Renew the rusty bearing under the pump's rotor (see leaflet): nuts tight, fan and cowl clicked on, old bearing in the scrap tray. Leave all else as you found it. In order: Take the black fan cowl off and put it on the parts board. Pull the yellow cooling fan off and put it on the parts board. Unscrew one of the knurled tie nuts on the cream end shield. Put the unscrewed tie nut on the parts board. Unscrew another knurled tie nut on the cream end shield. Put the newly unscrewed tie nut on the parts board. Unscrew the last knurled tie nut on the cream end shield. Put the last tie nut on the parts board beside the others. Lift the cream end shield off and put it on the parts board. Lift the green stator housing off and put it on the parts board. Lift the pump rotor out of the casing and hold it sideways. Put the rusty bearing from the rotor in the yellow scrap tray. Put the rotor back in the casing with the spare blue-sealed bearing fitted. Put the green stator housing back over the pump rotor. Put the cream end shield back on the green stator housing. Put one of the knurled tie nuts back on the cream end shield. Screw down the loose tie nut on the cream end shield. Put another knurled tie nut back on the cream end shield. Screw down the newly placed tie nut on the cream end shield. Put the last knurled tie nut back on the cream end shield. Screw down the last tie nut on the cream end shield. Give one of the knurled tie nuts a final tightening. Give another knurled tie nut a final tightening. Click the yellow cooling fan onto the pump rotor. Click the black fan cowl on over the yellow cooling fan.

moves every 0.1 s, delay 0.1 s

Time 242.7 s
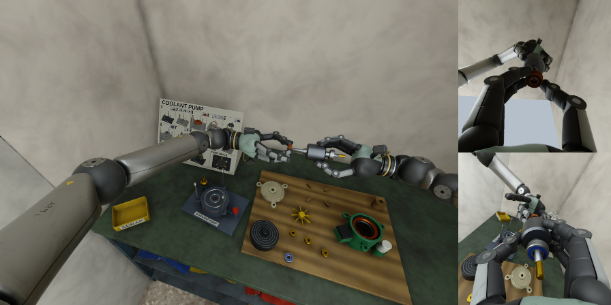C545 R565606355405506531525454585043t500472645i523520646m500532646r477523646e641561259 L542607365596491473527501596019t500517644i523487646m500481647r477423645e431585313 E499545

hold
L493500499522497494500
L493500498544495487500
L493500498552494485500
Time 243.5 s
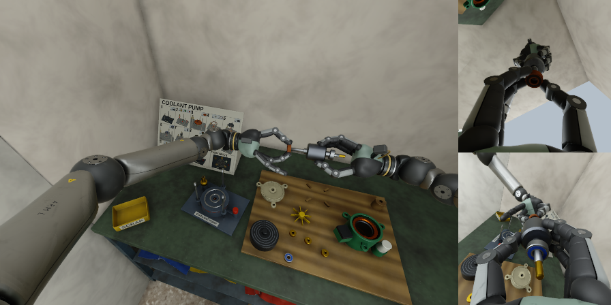C545 R566606356405506531525454585043t500472645i523520646m500532646r477523646e641561258 L542607364596491472516439578019t500517644i523487646m500481647r477423645e430584313 E499545

L494499503451504515500
L495499501469503509500
L498498498489501503500
Lt500470484i500525487m500533482
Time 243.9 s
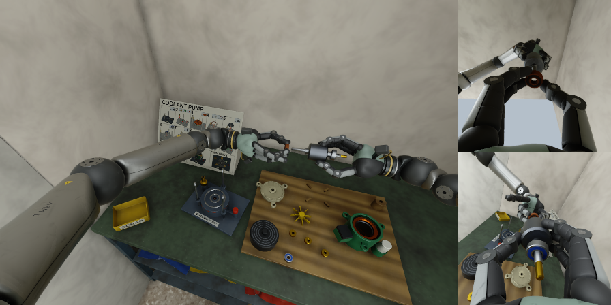C545 R567606355405506531526454585043t500472645i523520646m500532646r477523646e641561258 L540607365596491473527499596019t500517644i523487646m500481647r477423645e430585313 E499545

Lt500476489i500521490m500529486r500502501
L498498498t500478490i500519491m500527487r500501501
L493499500
L486499501r500499500
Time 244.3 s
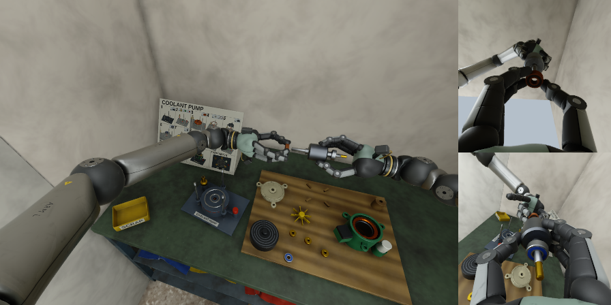C545 R567606355405505531526455585043t500472645i523520646m500532646r477523646e641561258 L540607365596491474527500596019t500518644i523487646m500481647r477424646e430585313 E499545

L480500502501501500500
R497497498 L475501502501501501500
R490497498499500496500 L466503501502502503500
R481496499497500491500 L457505499504504506500
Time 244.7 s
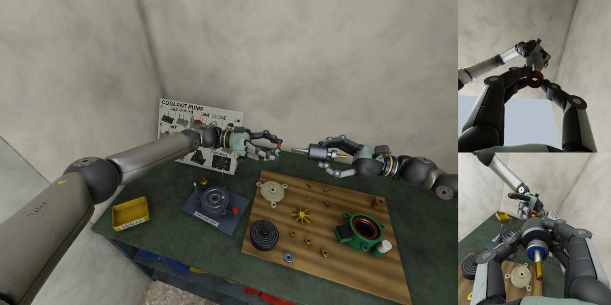C545 R566606355405505531526455585043t500472645i523520646m500532646r477523646e641561258 L533608367596492473527500596020t500519645i523487646m500482647r477423646e426584313 E499545

R474495499495500484500 L451505497506505508500
R471495498493500479500 L448505495508506509500t500474487i500519491
R473494497492499477500e497484514 L448506495509508511500
R475495497492499476500e494483522 L448506495509509512500
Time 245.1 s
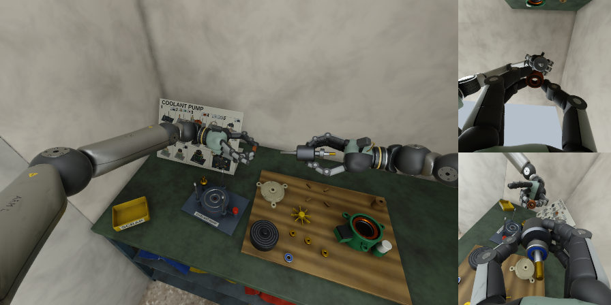C545 R557606356409528530516457589043t500472645i523520645m500532646r477523646e641557258 L513611366594505466534495594020t500519645i523487646m500482646r477423646e414575313 E499545

R478495498492500476500 L450506495510509513500t500471485i500522490m500529486
R479495498492500476500 L450506494511510515500t500468483i500524488m500532484
R478494499492500476500 L449505494512511516500t500466481i500525487m500533483
R477494499492500476500 L449506494512511517500
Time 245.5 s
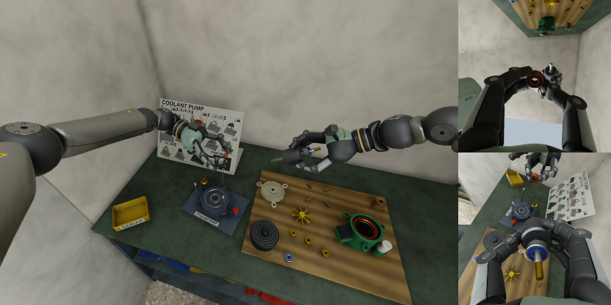C545 R548606355426563524501465594043t500472645i523520646m500532646r477523646e638550269 L491615364585529457548490587019t500519645i523487646m500482646r477423646e408560313 E499545

R477495499492499476500 L449506494513511517500
R477495499493499477500e460469550 L451505494513511517500
R479495498494500481500e460471542 L459504495511510515500
R483496498495500485500e462477534 L468503496508508512500
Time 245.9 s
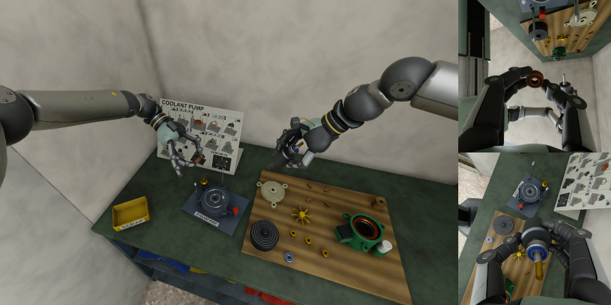C545 R540606355454588515490478597043t500472645i523520646m500532646r477523646e625538289 L469618362568556453563489577019t500518645i523487646m500482646r477423646e408541312 E499545

R486497498495500487500e464482529 L473503496507507510500t500468483i500523488m500531484
R486497499495500487500e461483528 L474503495508507510500t500473487i500520491m500528487r500501500
R482497498495500486500e454481528 L472504495508507511500t500469484i500522489m500531485e525499508
R478497498495500485500e446476526 L469504495508508512500t500466481i500525487m500533483e525504509
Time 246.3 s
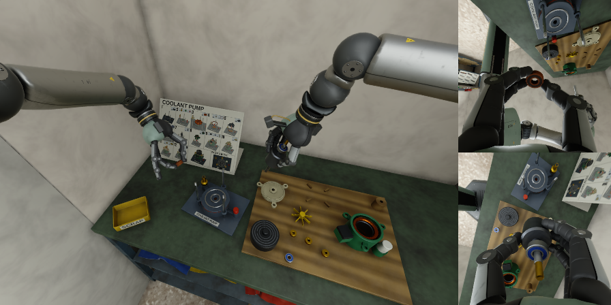C545 R534606355475596508486488598043t500472645i523521646m500532646r477523646e609530302 L456620361552572454572491568019t500519645i523487646m500482646r477423646e412532312 E499545

R477497499496500486500e443474521 L466506494509509513500r500499499e515500504
R478497498497500488500e447476514 L459510492511510515500e501495499
R482496496498500491500e458482509 L454513490511511516500e490497496
R491496496e476491505 L454516490511511516500t500469484i500522489m500531485e484501495
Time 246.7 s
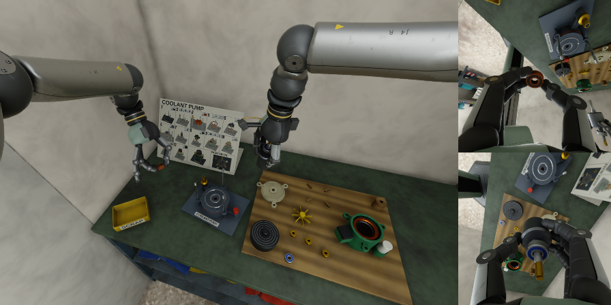C545 R525607355496600502485498599043t500472645i523521646m500532646r477523646e587519310 L440624360532586460581497558019t500518645i523487646m500482646r477423645e415530312 E499545

Re492498502 L457521491510509515500t500466481i500525487m500533483e480505494
L461526492510508513500e477510493
L464530492509508512500e478517494
L467534492508507511500t500470484i500522489m500530485r500501501e480522495
